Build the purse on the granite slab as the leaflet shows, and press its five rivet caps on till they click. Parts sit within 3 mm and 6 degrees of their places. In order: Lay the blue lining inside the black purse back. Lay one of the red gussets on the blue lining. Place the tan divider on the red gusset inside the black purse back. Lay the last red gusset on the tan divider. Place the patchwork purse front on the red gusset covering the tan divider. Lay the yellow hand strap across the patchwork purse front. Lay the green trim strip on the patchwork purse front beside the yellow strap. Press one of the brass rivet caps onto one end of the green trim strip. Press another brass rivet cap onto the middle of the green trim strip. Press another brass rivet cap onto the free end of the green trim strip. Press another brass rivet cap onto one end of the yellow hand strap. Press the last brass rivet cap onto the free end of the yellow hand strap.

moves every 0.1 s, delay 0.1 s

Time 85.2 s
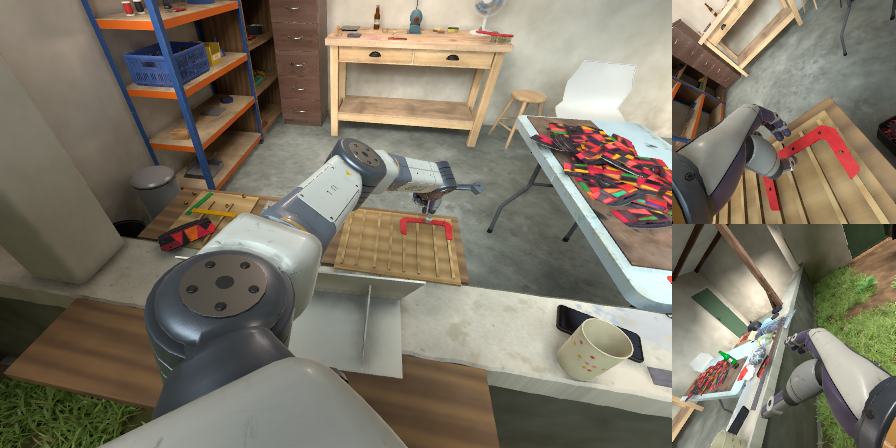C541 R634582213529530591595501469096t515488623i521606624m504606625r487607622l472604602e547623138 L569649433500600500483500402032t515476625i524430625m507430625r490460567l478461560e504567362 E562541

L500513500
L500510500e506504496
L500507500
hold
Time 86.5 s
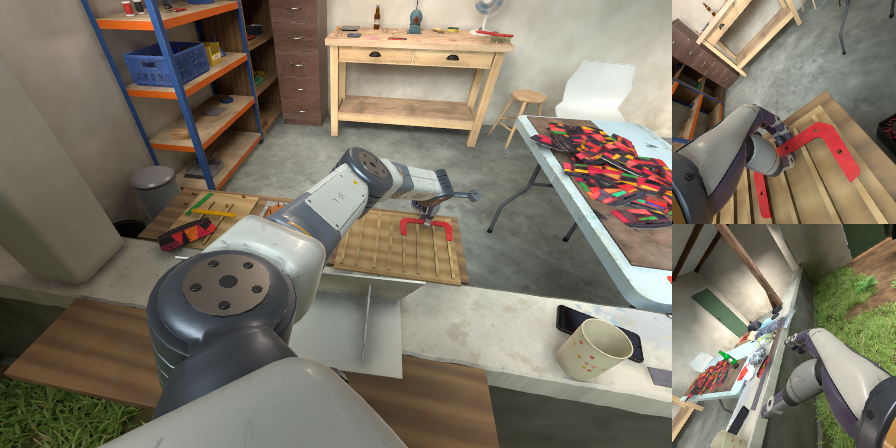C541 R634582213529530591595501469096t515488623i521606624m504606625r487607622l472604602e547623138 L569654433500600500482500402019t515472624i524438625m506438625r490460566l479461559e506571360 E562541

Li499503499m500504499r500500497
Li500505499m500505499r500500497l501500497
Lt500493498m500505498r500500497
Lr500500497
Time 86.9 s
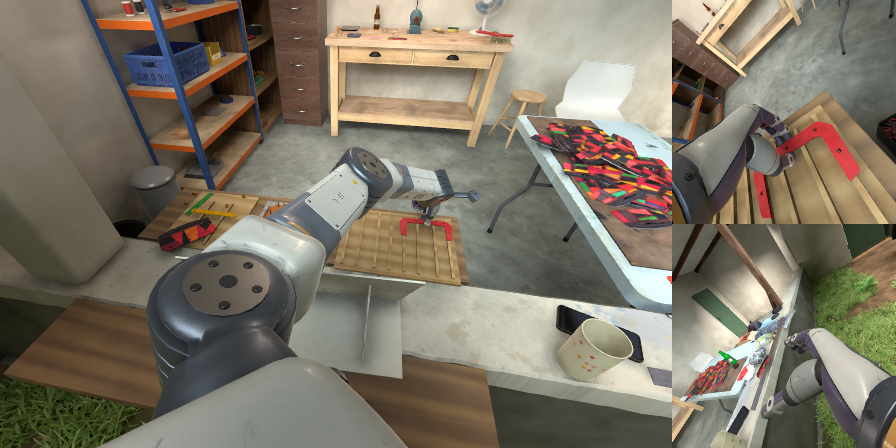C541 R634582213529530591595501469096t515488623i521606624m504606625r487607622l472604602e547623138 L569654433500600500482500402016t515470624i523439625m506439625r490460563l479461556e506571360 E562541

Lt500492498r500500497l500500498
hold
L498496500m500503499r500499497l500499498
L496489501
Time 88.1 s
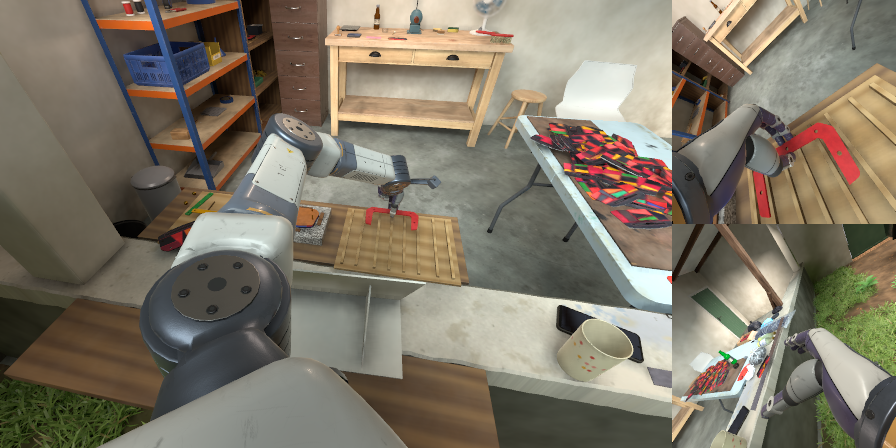C541 R634582213529530591595501469096t515488623i521606624m504606625r487607622l472604602e547623138 L539645436500600500482500402016t515471624i524440625m506439625r490458556l478458551e477559367 E562541

L441491505
L440491505
L441492505
L440493505
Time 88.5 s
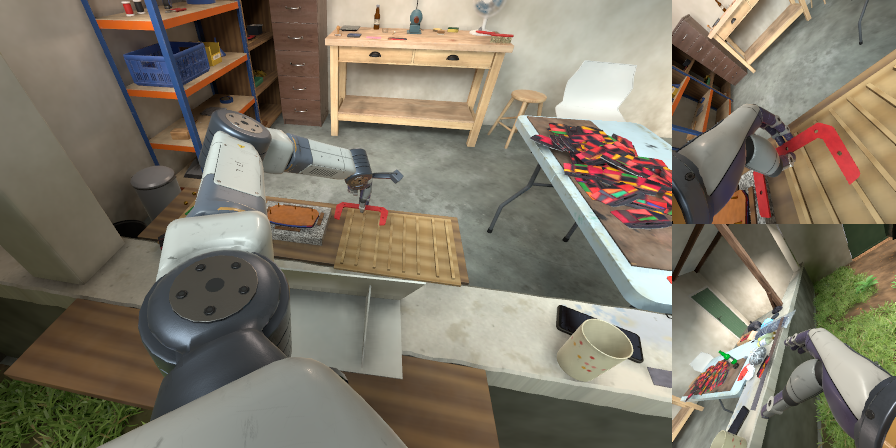C541 R634582213529530591595501469096t515488623i521606624m504606625r487607622l472604602e547623138 L515642437500600500481500402016t515471624i524440625m506439625r490458556l478458551e456557365 E562541

L440494505
L440495505
L441496505
L440497505499501500500e469499483
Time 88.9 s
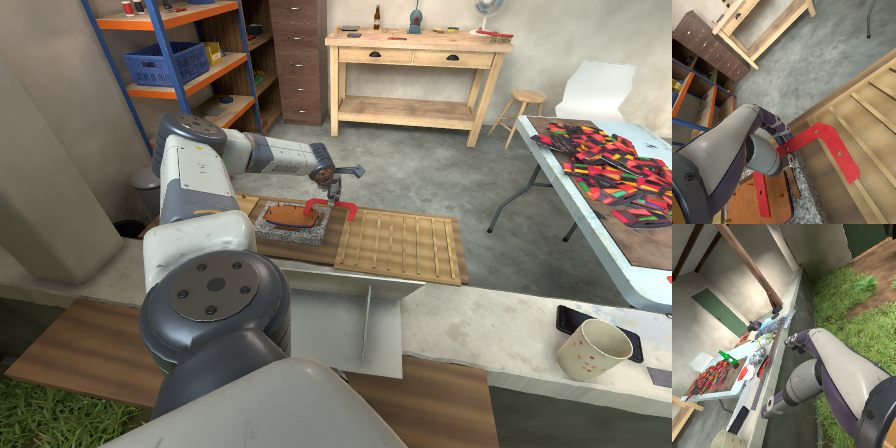C541 R634582213529530591595501469096t515488623i521606624m504606625r487607622l472604602e547623138 L492639439500600500481500402016t515471624i524440625m506439625r490458556l478458551e440555359 E562541

L443499505e473501483
L448501505e479501486
L459502504e485500489
L472502503501500500500
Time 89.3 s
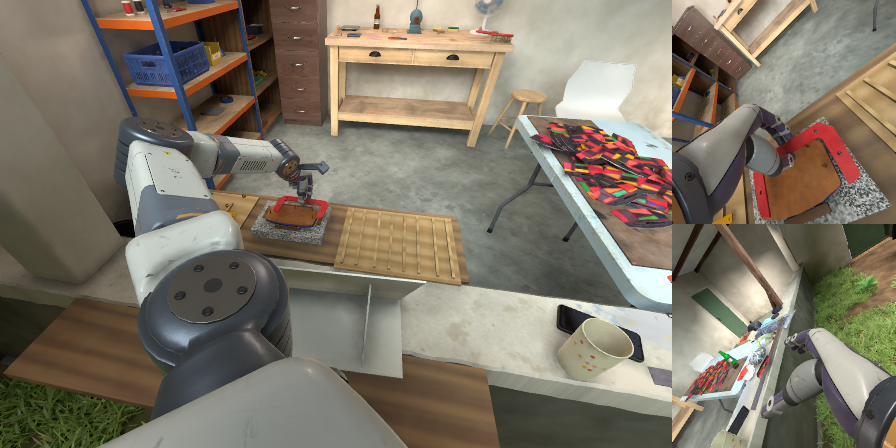C541 R634582213529530591595501469096t515488623i521606624m504606625r487607622l472604602e548623138 L471639441501600499480500402016t515471624i524440625m506439625r490458556l478458551e429555353 E562541

L484501501
L492500501
L497500500
Lt502491498r500499500
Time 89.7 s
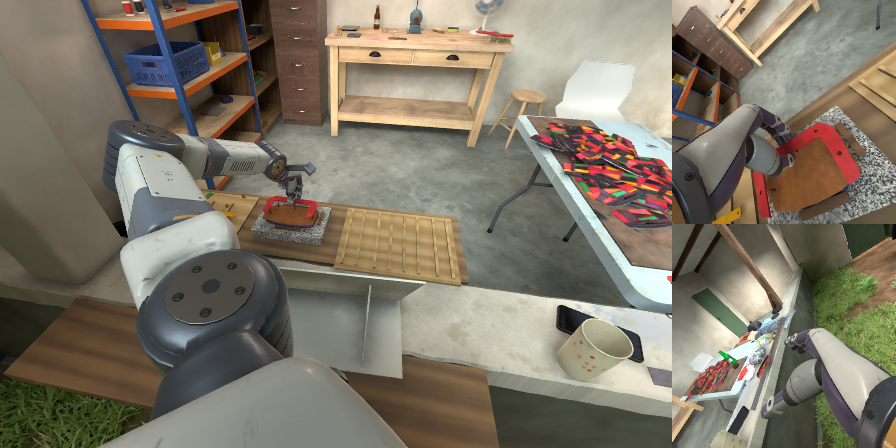C541 R634582213529530591595501469096t515488623i521606624m504606625r487607622l472604602e547623138 L464639441501600500480500402016t515471624i524440625m506439625r490458556l478458551e426555351 E562541

hold
hold
hold
hold
hold
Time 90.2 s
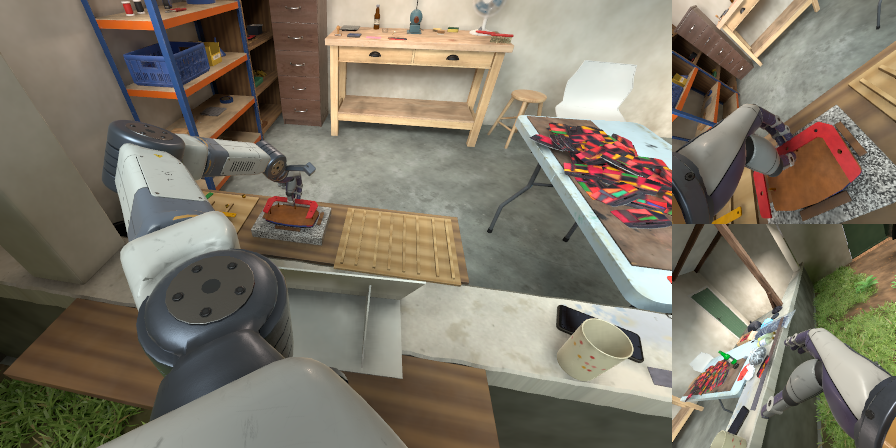C541 R634582213529530591595501469096t515488623i521606624m504606625r487607622l472604602e547623138 L464639441500600500480500402016t516470624i524439625m506439625r490457556l478458550e426555351 E562541

hold
L501505501
L502509502499501499500
L502510502
L500508502
L500507501
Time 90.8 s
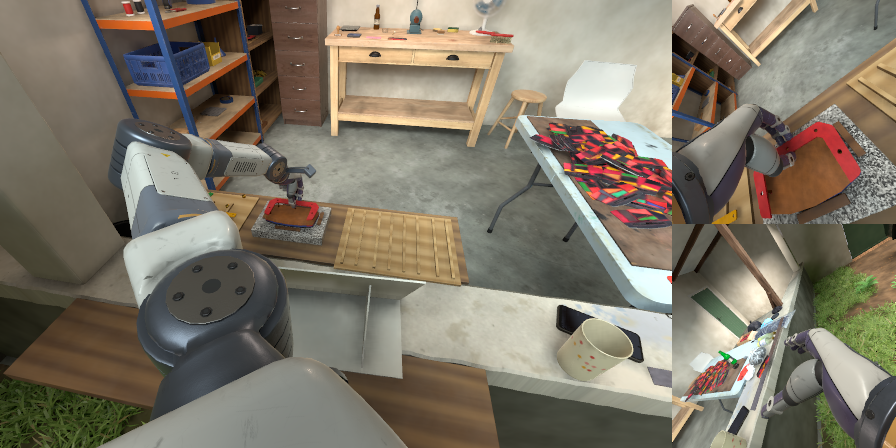C541 R634582213529530591595501469096t515488623i521606624m504606625r487607622l472604602e547623138 L465642442501600499479500402016t516470624i524439625m506439625r490457556l478458550e428555352 E562541

L500507500
L500506499
L499504500
L500503500
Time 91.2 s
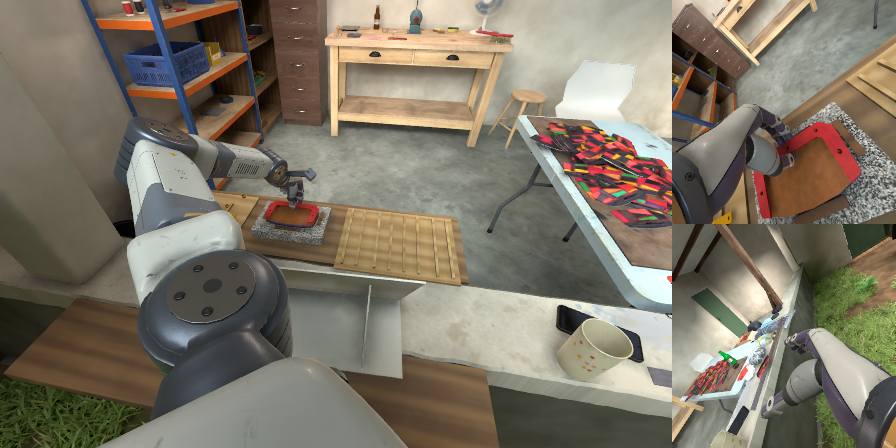C541 R634582213529530591595501469096t515488623i521606624m504606625r487607622l472604602e547623138 L465645442501600499479500402016t516470624i524439625m506439625r490457556l478458550e430555353 E562541

hold
L500501500t500492498i499504499
hold
hold
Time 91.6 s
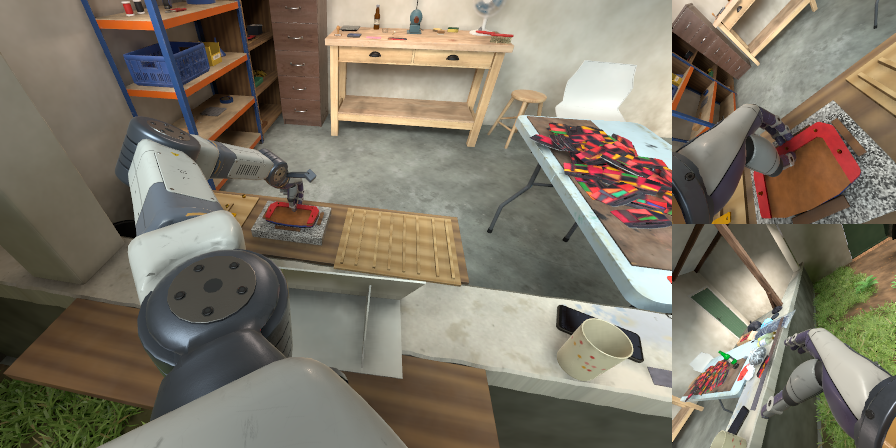C541 R634582213529530591595501469096t515488623i521606624m504606625r487607622l472604602e547623138 L465645442501600499479500402016t516470624i524439626m506439625r490457556l478458550e431555354 E562541

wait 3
L499501500
hold
hold
L500501500
hold
Lt500494499i499503499m500503499
Lt500498500i500501500m500501500
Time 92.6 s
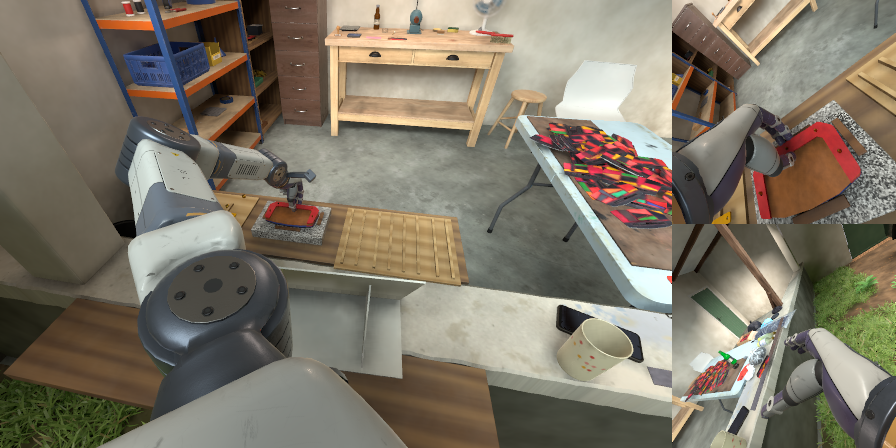C541 R634582213529530591595501469096t515488623i521606624m504606625r487607622l472604602e547623138 L465645442501600499479500402016t516470624i524439626m506439625r490457556l478458550e431555354 E562541

Lt500501500i500499500m500499500
Lt500503500i500497500m500497500
Lt500504500i500496500m500496500
hold
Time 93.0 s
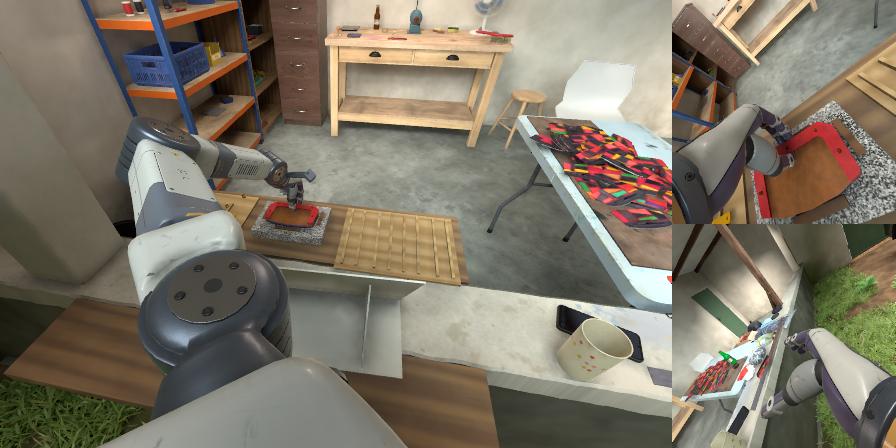C541 R634582213529530591595501469096t515488623i521606624m504606625r487607622l472604602e547623138 L465645442501600499479500402019t516471624i524437626m506438626r490457556l478458550e431555354 E562541

Lt500504500
Lt500504500
hold
Lt500504501
hold
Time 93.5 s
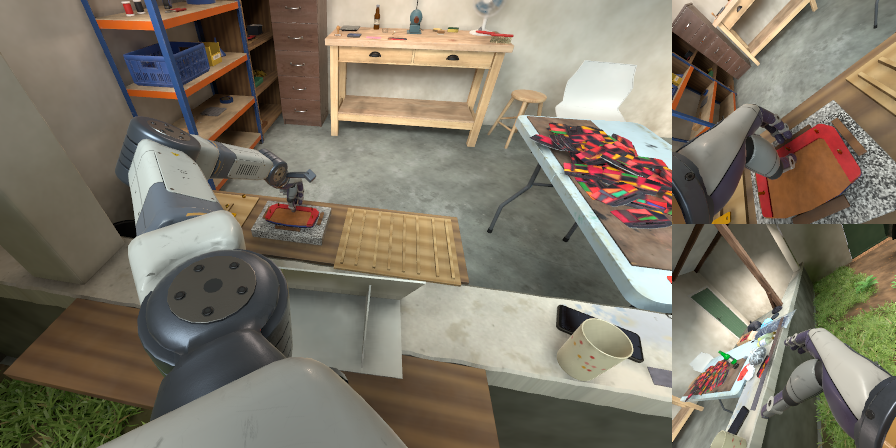C541 R634582213529530591595501469096t515488623i521606624m504606625r487607622l472604602e547623138 L465645442501600499479500402025t516474624i524434626m506435626r490457556l478458550e431555354 E562541

hold
L500501501
L500501502
L500502503
L500502503
Lt500501500
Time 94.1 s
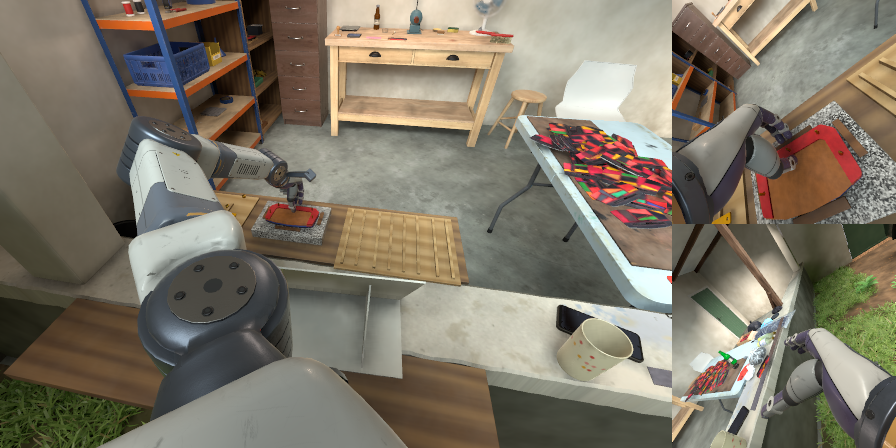C541 R634582213529530591595501469096t515488623i521606624m504606625r487607622l472604602e547623138 L465645443501600499479500402027t516476624i524434626m506435626r490457556l478458550e431555354 E562541

L500502502
L500502502t500499500
hold
Lt500498500
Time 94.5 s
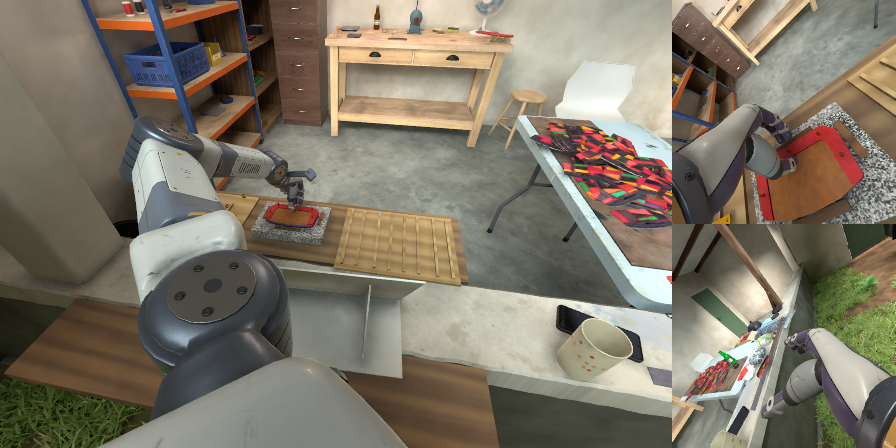C541 R634582213529530591595501469096t515488623i521606624m504606625r487607622l472604602e547623138 L465645443501600499479499402028t516478625i524434626m506435626r490457556l478458550e432555355 E562541

Lt500497499
Lt500497499
Lt500497499
Lt500497500
L500501501
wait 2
L500501502
hold
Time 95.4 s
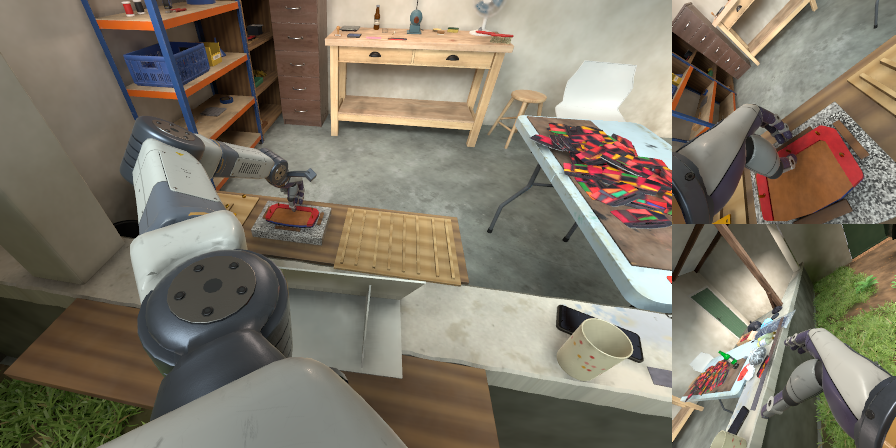C541 R634582213529530591595501469096t515488623i521606624m504606625r487607622l472604602e547623138 L465645443501600499479499402025t516474624i524434626m506435626r490457556l478458550e432555355 E562541

L500501503
hold
hold
Lt500499500
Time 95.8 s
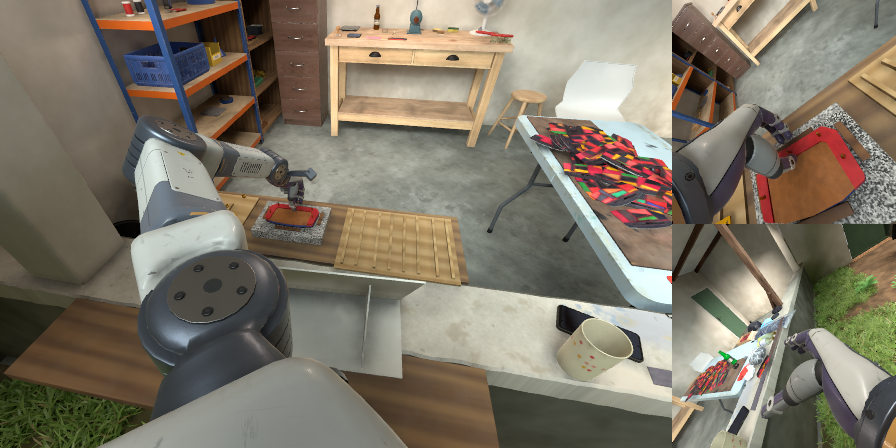C541 R634582213529530591595501469096t515488623i521606624m504606625r487607622l472604602e547623138 L465645444501600499479500402025t516475624i524434626m506435626r490457556l478458550e432555355 E562541

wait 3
L500499500
L500497500t500499500
L500497501
L500497502i500498500m500499500r500501502l500501501
L500498503t499499500r500500504l500501503
